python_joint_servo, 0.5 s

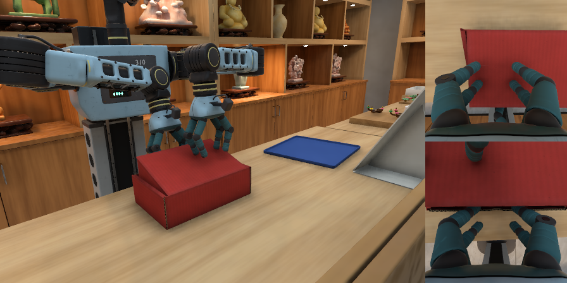R joints 97 20 -101 124 -109 84 17, 370 -6 81, 34 0 -94, 0 -100 0, 50, tips 18 -33 132, 19 33 132, -19 33 131, -19 -33 131. L joints 91 26 -87 98 -93 92 -18, 469 49 123, 8 0 -100, 0 -100 0, 50, tips 18 33 131, 19 -33 131, -19 -33 131, -19 33 131. Torso joints 612. Base. Camera 1019 -364 342, -76 58 -28, 61 79 -4
right.servo_j([1.690, 0.350, -1.767, 2.171, -1.907, 1.468, 0.291])
right.gripper.move(0.050)
right.move_thumb(0.018, -0.033, 0.132)
right.move_index(0.019, 0.033, 0.132)
right.move_middle(-0.019, 0.033, 0.131)
right.move_ring(-0.019, -0.033, 0.131)
left.servo_j([1.590, 0.448, -1.524, 1.712, -1.629, 1.597, -0.309])
left.gripper.move(0.050)
left.move_thumb(0.018, 0.033, 0.131)
left.move_index(0.019, -0.033, 0.131)
left.move_middle(-0.019, -0.033, 0.131)
left.move_ring(-0.019, 0.033, 0.131)
torso.move(0.612)
base.move(0.000, 0.000, 0.000)

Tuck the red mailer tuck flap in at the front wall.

right.servo_j([1.713, 0.370, -1.619, 2.170, -1.635, 1.539, 0.234])
right.gripper.move(0.049)
right.move_thumb(0.018, -0.033, 0.131)
right.move_index(0.019, 0.033, 0.131)
left.servo_j([1.543, 0.454, -1.572, 1.714, -1.680, 1.531, -0.308])
left.gripper.move(0.051)
left.move_index(0.019, -0.034, 0.131)
left.move_ring(-0.019, 0.033, 0.132)
torso.move(0.616)
